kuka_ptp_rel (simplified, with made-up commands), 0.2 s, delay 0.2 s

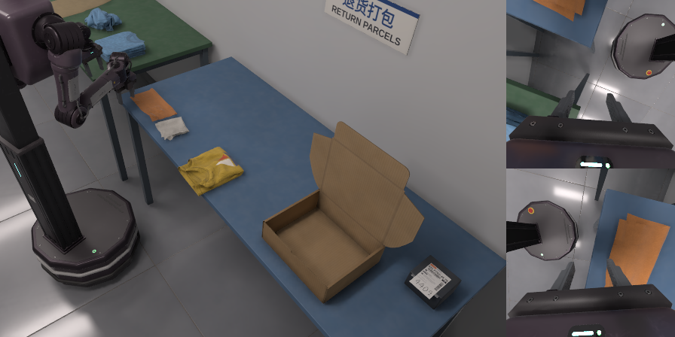R joints -12 -4 -14 110 -26 -96 -51, 369 -71 882, 3 9 -100, 100 0 3, 60. L joints -11 -5 0 115 -13 -100 -78, 403 182 912, 7 -5 -100, -100 0 -7, 60. Torso joints 848. Base. Camera -608 -1487 2042, 59 41 -70, 60 -80 4

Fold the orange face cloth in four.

R: PTP_REL {A1 0.62, A2 0.03, A3 0.02, A4 -0.59, A5 -0.02, A6 0.13, A7 1.55}
R: GRIP(30.3)
